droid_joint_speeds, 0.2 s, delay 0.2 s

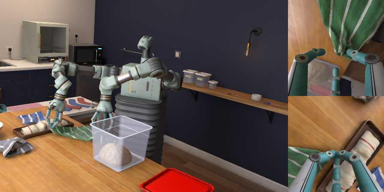R joints 103 52 -110 94 -124 89 -54, 574 -362 960, 23 -13 -96, -32 -95 5, 0, tips 0 -9 146, 4 1 143, -6 6 145. L joints 115 -7 -122 83 -94 73 -102, 531 -75 983, 25 6 -97, -93 -27 -26, 65, tips 0 40 147, 35 -20 147, -35 -20 147. Torso joints 365. Base. Camera 1930 513 1579, -94 -25 -25, -28 96 9

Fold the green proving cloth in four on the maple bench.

[0.00, 0.00, 0.00, -0.02, 0.00, -0.01, -0.01, 1.00, 0.000, 0.000, 0.000, 0.000, 0.000, 0.000, 0.000, 0.000, 0.000, 0.04, 0.08, 0.08, 0.23, -0.05, -0.10, 0.53, 0.50, 0.000, 0.000, 0.000, 0.000, 0.000, 0.000, 0.000, 0.000, 0.000, 0.000, 0.000, 0.000, 0.00]
